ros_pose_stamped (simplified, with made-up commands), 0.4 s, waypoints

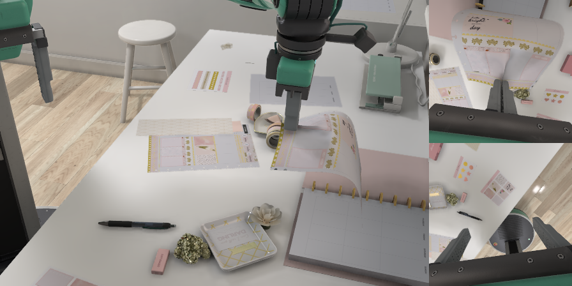R 578 27 345, 0 0 -100, 0 -100 0, 110. L 619 444 223, -5 2 -100, 73 -68 -5, 2. Camera 1180 1 638, -74 40 -54, 48 88 0
right_pose: {position: {x: 0.5778, y: 0.0272, z: 0.3449}, orientation: {x: 1.000, y: 0.000, z: -0.001, w: 0.001}}
right_gripper: {position: 0.1100}
left_pose: {position: {x: 0.6188, y: 0.4439, z: 0.2228}, orientation: {x: -0.918, y: -0.397, z: 0.017, w: 0.018}}
left_gripper: {position: 0.0015}

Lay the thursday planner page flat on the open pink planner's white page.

right_pose: {position: {x: 0.5773, y: 0.0271, z: 0.3449}, orientation: {x: 1.000, y: 0.000, z: -0.001, w: 0.001}}
left_pose: {position: {x: 0.6285, y: 0.4531, z: 0.2229}, orientation: {x: -0.923, y: -0.384, z: 0.016, w: 0.018}}
left_gripper: {position: 0.0026}
